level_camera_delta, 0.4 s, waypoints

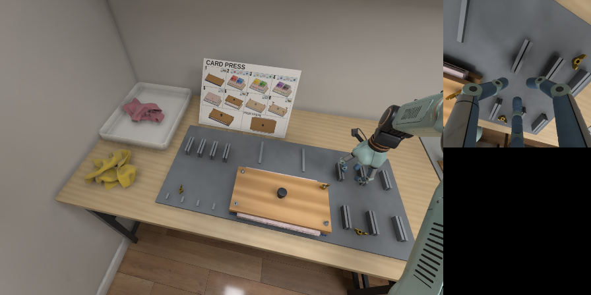R 478 643 390, 0 100 -1, 95 0 -31, 36, tips 0 -26 147, 23 13 147, -23 13 147. Base. Camera 738, 0 79 61, 100 0 0

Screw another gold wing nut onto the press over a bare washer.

R569521531500402501499t500500500i500500500m499500500
